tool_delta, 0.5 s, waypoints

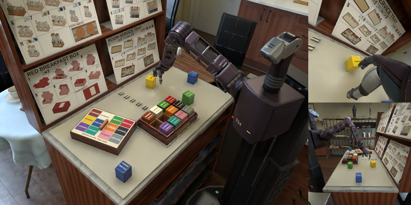R 50 868 1269, 1 100 0, -38 1 93, 68, tips 13 -1 104, 20 80 105, 6 80 105, -8 34 55, -18 33 50. Base. Camera 994, 2 64 77, 100 -3 0

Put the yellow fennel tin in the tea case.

R510569503500501574501t500500500i500500500m500500500l500500500 B500500500
